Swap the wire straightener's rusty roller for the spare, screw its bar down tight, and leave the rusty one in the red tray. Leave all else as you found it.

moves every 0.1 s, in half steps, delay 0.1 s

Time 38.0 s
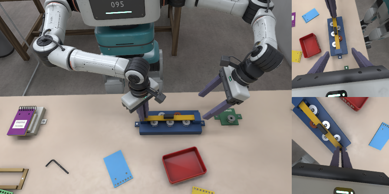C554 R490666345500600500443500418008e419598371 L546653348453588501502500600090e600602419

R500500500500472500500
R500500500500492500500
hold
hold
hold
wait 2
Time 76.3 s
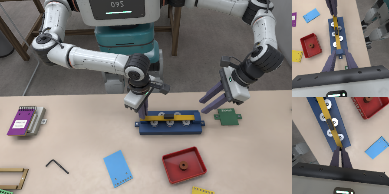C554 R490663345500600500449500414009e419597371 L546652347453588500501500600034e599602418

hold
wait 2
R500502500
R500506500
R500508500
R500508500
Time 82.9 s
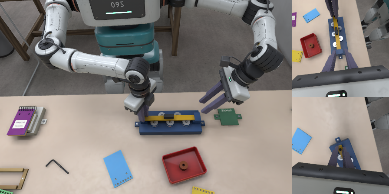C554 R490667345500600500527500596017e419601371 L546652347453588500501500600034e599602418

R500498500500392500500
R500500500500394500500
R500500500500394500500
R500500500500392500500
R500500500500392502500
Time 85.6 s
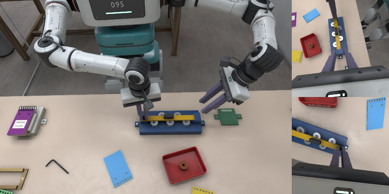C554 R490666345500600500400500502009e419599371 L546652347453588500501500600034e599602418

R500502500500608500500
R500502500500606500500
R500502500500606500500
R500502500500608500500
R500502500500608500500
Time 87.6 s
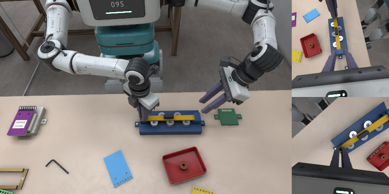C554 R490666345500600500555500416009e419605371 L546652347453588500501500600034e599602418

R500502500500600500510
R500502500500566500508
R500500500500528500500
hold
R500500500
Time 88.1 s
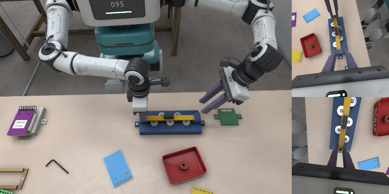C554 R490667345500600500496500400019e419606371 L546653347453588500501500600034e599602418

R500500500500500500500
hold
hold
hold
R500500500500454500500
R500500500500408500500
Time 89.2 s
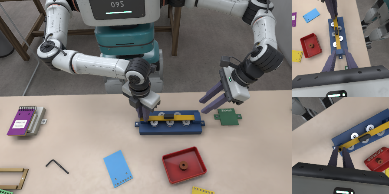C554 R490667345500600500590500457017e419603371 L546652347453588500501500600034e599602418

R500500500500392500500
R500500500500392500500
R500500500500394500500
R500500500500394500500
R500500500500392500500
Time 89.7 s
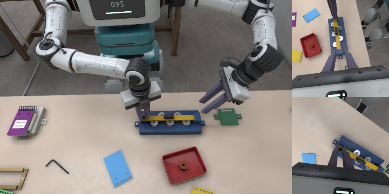C554 R490667345500600500584500554017e419601371 L546652347453588500501500600034e599602418

R500500500500392500500
R500500500500392500500
R500500500500392500500
R500500500500392500500
R500500500502394500500
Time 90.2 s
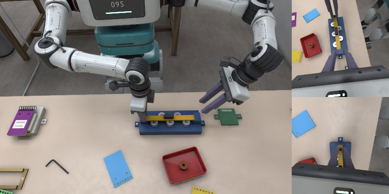C554 R490667345500600500496500600017e419600371 L546652347453588500501500600034e599602418

R500500500502394500500
R500500500500392500500
R500500500500392500500
R500500500500392500500
R500500500500392500500
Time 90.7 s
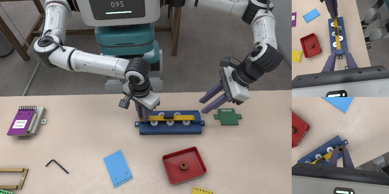C554 R490667345500600500413500549017e419599371 L546652347453588500501500600034e599602418

R500500500500392500500
R500500500500392500500
R500500500500394500500
R500500500500394500500
R500500500500392500500
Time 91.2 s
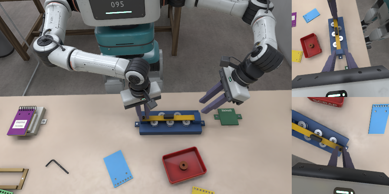C554 R490667345500600500419500442017e419598371 L546652347453588500501500600034e599602418

R500500500500398500483
R500500500500434500500
R500500500500472500500
hold
hold
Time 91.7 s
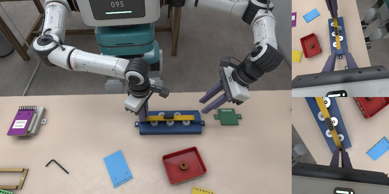C554 R490667345500600500449500414009e419598371 L546652347453588500501500600034e599602418

hold
hold
R500500500500546500500e500506500
R500500500500592500500
R500500500500606500500
R500500500500606500500
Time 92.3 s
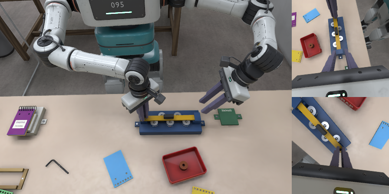C554 R490667345500600500412500453009e419599371 L546652347453588500501500600034e599603418

R500500500500608500500
R500500500500608500500
R500500500500606500500
R500500500500606500500
R500500500500608500500
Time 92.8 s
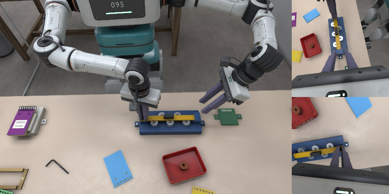C554 R490667345500600500420500559009e419599371 L546652347453588500501500600034e599603418

R500500500500608500500e504512500
R500500500500608500500
R502500500500608500500
R502500500500608500500
R502500500500608500500
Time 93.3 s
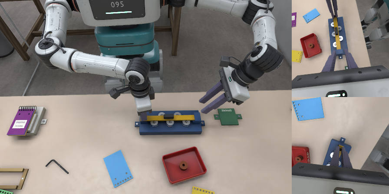C554 R490667345500600500500500600009e419601371 L546652347453588500501500600034e599602418

R502500500500608500500
R502500500500606498500
R500500498500606498500
R500500498500608500500
R500500498500608500500
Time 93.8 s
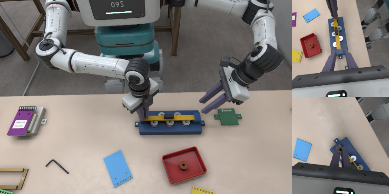C554 R490667345500600500585500552009e419602371 L546652347453588500501500600034e599602418

R500500498500608500500
R500500498500608500500
R500500498498608500500
R500500498498608500500
R500500498500608500500
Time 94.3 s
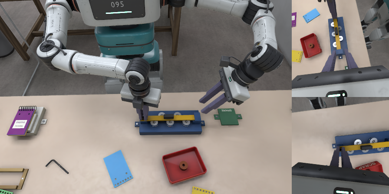C554 R490667345500600500589500454009e419603371 L546652347453588500501500600034e599602418

R500500498500608500500
R500500498500608500500
R500500498500608500500
R500500500500600500510
R500500500500566500508
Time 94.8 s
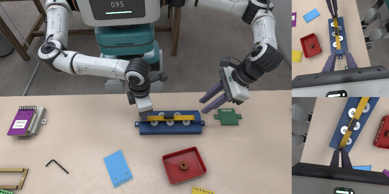C554 R490667345500600500508500400009e419605371 L546652347453588500501500600034e599602418

R500500500500528500500
hold
R500500500
hold
hold
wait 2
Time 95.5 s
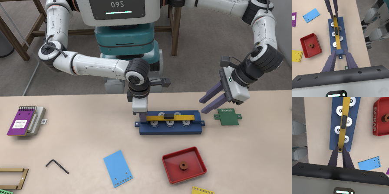C554 R490667345500600500496500400017e420605371 L546652347453588500501500600034e599602418

R500500500500456500500
R500500500500410500500
R500500500500394500500
R500500500500392500500
R500500500500392500500
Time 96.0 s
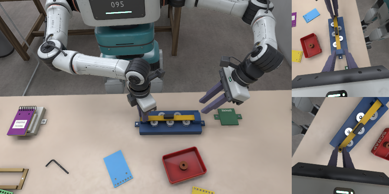C554 R490667345500600500565500424017e420604371 L546652347453588500501500600034e599602418

R500500500500392500500
R500500500500392500500
R500500500500392500500
R500498500500392498500
R500498500500394498500
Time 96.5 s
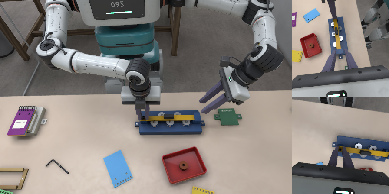C554 R490667345500600500599500517017e419602371 L546652347453588500501500600034e599602418

R500500500500394500500
R500502500500392500500
R500500500500392500500
R498500500500392500500
R500500500500392500500
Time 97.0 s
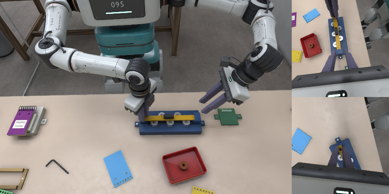C554 R490667345500600500537500593017e419600371 L546652347453588500501500600034e599602418

R500500498500392500500
R500500500500392500500
R500500500500394500500
R500500500500394500500
R500500500500392500500
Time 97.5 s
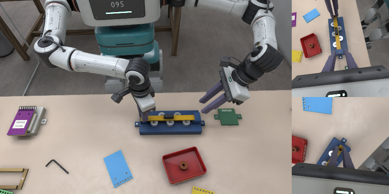C554 R490667345500600500440500580017e419599371 L546652347453588500501500600034e599602418

R500500500500392500500e500504500
R500500500500392500500
R500500500500392500500
R500500500500392500500
R500500500500394502500
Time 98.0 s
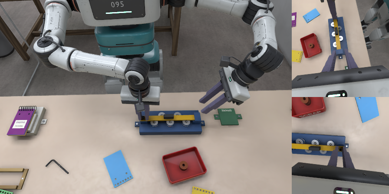C554 R490667345501600500401501489017e419599371 L546652347453588500501500600034e599602418

R500500500500394502500
R500500500500392500500
R500500500500398500483
R500500500500434500500
R500500500500472500500
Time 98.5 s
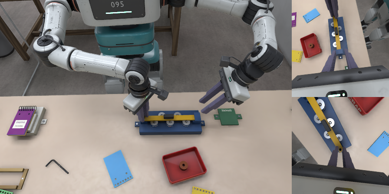C554 R490667345500600500448500415009e419598371 L546652347453588500501500600034e599602418

hold
hold
hold
hold
R500500500500546500500
R500500500500590500500
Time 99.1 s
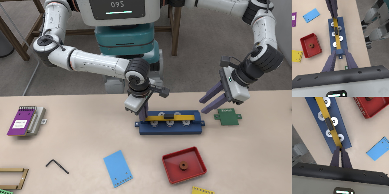C554 R490667345500600500437500422008e419598371 L546652347453588500501500600034e599602418

R500500500500606500500
R500500500500608500500
R500500500500608500500
R500500500500606500500
R500500500500606500500
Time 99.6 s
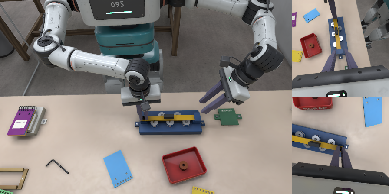C554 R490667345500600500403500522008e419599371 L546652347453588500501500600034e599602418

R500500500500608500500
R500500500500608500500e502510500
R500500500500608500500
R500500500500608500500
R500500500500608500500
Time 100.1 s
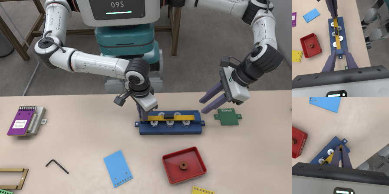C554 R490667345500600500460500591008e419600371 L546652347453588500501500600034e599602418

R502500500500608500500
R502500500500606500500
R500500500500606500500
R500500500500608500500
R500500498500608500500
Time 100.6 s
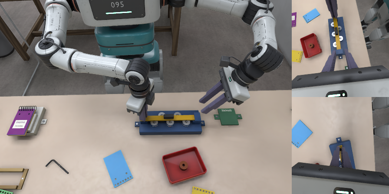C554 R490667345500600500565500576008e419601371 L546652347453588500501500600034e599602418

R500500498500608500500
R500500498498608500500
R500500498498608500500
R500500498500608500500
R500500498500608500500e500514502
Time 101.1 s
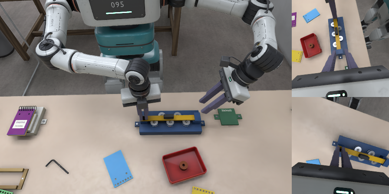C554 R490667345500600500599500483008e419602371 L546652347453588500501500600034e599602418

R500500498500608500500
R500500498500606500500
R500500498500606500500
R500500498500608500500
R500500500500608500500
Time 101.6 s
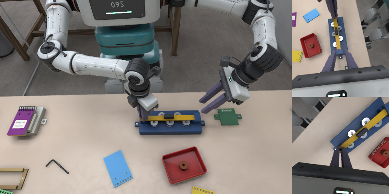C554 R490667345500600500546500411008e419605371 L546652347453588500501500600034e599602418

R500500500500600502510
R500500500500566502509
R500500500500528500500
R500500500500508500500
hold
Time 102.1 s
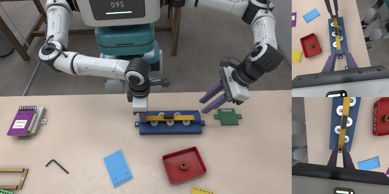C554 R490667345500600500496500400017e420606371 L546652347453588500501500600034e599602418

hold
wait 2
R500500500500454500500
R500500500500408500500
R500498500500394500500
R500498500500394500500
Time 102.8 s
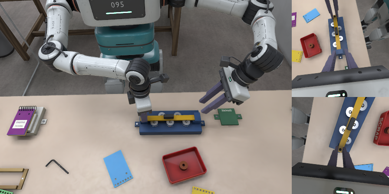C554 R490667345500600500539500408017e419604371 L546652347453588500501500600034e599602418

R500500500500392500500
R500502500500392500500
R500500500500392500500
R500498500500392500500
R500500500500392500500
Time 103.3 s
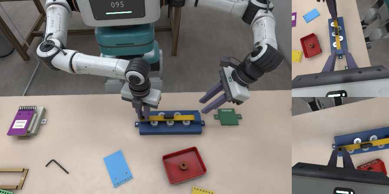C554 R490667345500600500599500486017e419602371 L546652347453588500501500600034e599602418

R500500500500392500500
R500500500500394500500
R500500500500394500500
R500500500500392500500
R500500500500392500500
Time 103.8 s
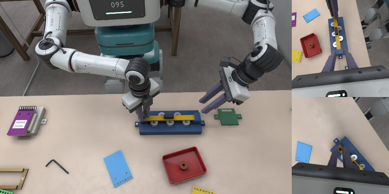C554 R490667345500600500555500584017e419601371 L546652347453588500501500600034e599602418

R500500500500392500500
R500500500500392500500
R500500500500392500500
R500500500500394500500
R500500500500394500500
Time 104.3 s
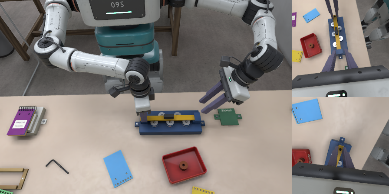C554 R490667345500600500466500594017e419600371 L546652347453588500501500600034e599602418

R500500500500392500500
R500500500500392502500
R500500500500392502500
R500498500500392500500
R500498500500392500500
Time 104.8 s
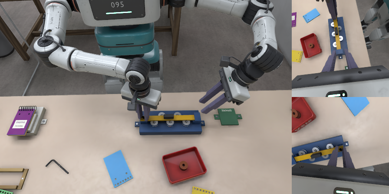C554 R490667345500600500402500520017e419599371 L546652347453588500501500600034e599602418

R498500500500394500500
R500500500500394500500
R500500498500392500500
R500500500500398502483
R500500500500434502500
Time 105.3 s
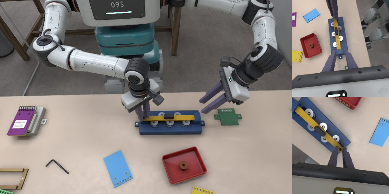C554 R490667345500600500432500427017e419598371 L546652347453588500501500600034e599602418

R500500500500472500500
hold
hold
R500500500500500500500
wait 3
R500500500500546500500
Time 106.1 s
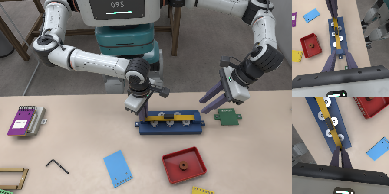C554 R490667345500600500449500414009e419598371 L546652347453588500501500600034e599602418

R500500500500592500500
R500500500500606500500e502510500
R500500500500606500500
R500500500500608500500
R500500500500608500500
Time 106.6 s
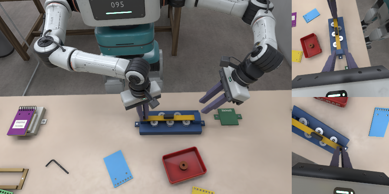C554 R490667345500600500402500481009e419599371 L546652347453588500501500600034e599602418

R500500500500608500500
R500500500500608500500
R500500500500608500500
R500500500500606500500
R500500500500606500500
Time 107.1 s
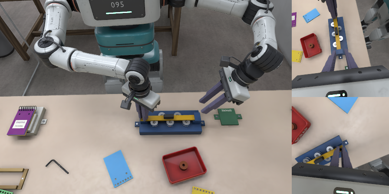C554 R490667345500600500434500575009e419600371 L546652347453588500501500600034e599602418

R500500500500608500500
R500500500500608500500
R500500500500608500500
R500500500500608500500
R500500500500608500500
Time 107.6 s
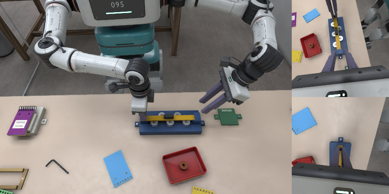C554 R490667345500600500539500592009e419600371 L546652347453588500501500600034e599602418

R500500500500608500500
R500500498500606500500
R500500498500606500500e500514502
R500500498500608500500
R500500498500608500500
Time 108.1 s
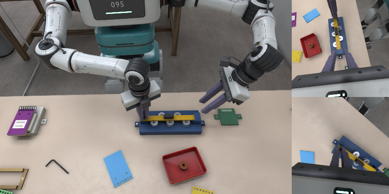C554 R490667345500600500597500524009e419603371 L546652347453588500501500600034e599602418

R500500498500608500500
R500500498500608500500
R500500498500608500500
R500500498500608500500
R500500500500608500500
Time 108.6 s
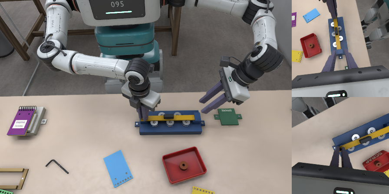C554 R490667345500600500571500429009e419604371 L546652347453588500501500600034e599602418

R500500500500608500500
R500500500500600500510
R500500500500564500508
R500500500500528500500
hold
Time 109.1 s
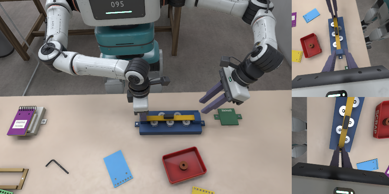C554 R490667345500600500497500400015e419606371 L546652347453588500501500600034e599602418

hold
hold
hold
hold
hold
